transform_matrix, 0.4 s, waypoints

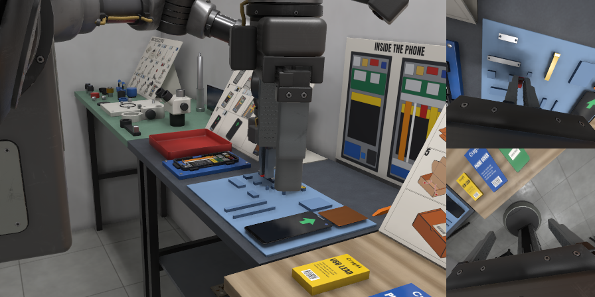R 319 -162 1061, 0 0 -100, -31 -95 0, 110. L 573 364 824, 0 0 -100, 12 -99 0, 12. Base. Camera 135 -508 1188, 34 89 -30, 94 -35 1
right matrix: 0.950 -0.312 -0.004 0.319 -0.312 -0.950 -0.002 -0.162 -0.003 0.003 -1.000 1.061; gripper: 0.110
left matrix: 0.993 0.120 0.000 0.573 0.120 -0.993 0.001 0.364 0.000 -0.001 -1.000 0.824; gripper: 0.012
base: 0.000 0.000 0.000

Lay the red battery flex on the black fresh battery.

right matrix: 0.950 -0.312 -0.003 0.318 -0.312 -0.950 -0.002 -0.161 -0.002 0.003 -1.000 1.061
left matrix: 0.992 0.129 0.000 0.534 0.129 -0.992 -0.002 0.493 0.000 0.002 -1.000 0.834; gripper: 0.010
